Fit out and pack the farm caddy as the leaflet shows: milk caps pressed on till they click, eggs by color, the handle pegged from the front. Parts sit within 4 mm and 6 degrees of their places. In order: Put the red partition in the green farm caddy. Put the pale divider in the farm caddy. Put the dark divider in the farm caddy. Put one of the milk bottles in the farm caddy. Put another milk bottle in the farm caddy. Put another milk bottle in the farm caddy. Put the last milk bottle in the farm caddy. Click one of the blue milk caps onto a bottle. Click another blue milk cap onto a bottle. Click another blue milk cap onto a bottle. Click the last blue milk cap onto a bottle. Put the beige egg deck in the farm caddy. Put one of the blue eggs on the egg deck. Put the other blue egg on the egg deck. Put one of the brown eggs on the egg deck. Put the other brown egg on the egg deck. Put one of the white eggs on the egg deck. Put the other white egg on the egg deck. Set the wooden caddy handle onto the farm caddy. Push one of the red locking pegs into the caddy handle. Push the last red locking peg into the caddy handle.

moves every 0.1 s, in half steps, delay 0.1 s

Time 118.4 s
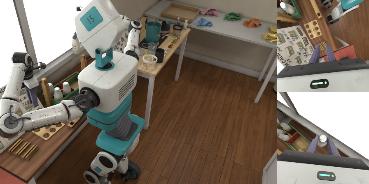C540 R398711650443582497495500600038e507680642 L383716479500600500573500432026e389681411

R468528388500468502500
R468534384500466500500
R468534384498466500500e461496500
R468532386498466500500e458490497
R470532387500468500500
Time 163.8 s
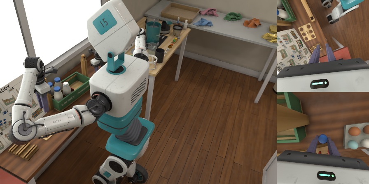C540 R444777628499600501565500576039e515690636 L399716471500600500573500432026e404681403

R438424429500456500500
R433432424500452500500
R428442416498448500500
R425448414498446500500
R425454414500446500500
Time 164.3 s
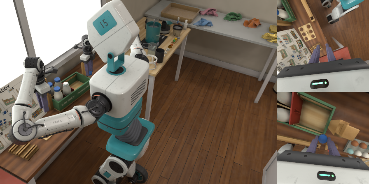C540 R428759610500600501530499595039e499681632 L399716471500600500573500431026e404681403

R423458413500446500500e410474455
R423460411500446502500e411474447
R423462411500446502500
R430470419500450502500
R438480431500458502500
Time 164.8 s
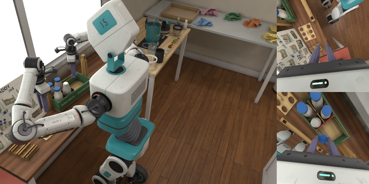C540 R405746583500600501473499596039e469674616 L399717471500600500573500432026e404681403

R457492454500470502500
R477502474500482502500
R490504490
hold
R500500500
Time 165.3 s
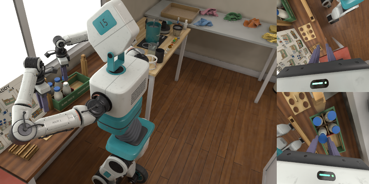C540 R397745574499600501454499589039e463675610 L399716471500600500573500431026e404681403

hold
R500502500
R498510500500500498500
R498522498
R500530498
R500532500
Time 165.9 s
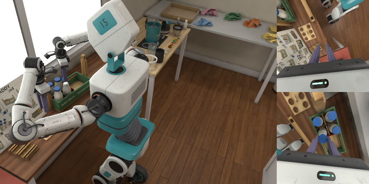C540 R396748573500600501454499589039e462677610 L399717471500600500573500432026e404681403

R500528500
R500524500
R500522500
R500520500
R500520500
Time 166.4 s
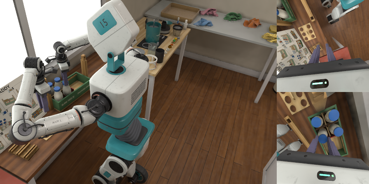C540 R396755573500600501454499589039e461680610 L399716471500600500573500432026e404681403

R500520500
R500522500
hold
R500512500
R500502500
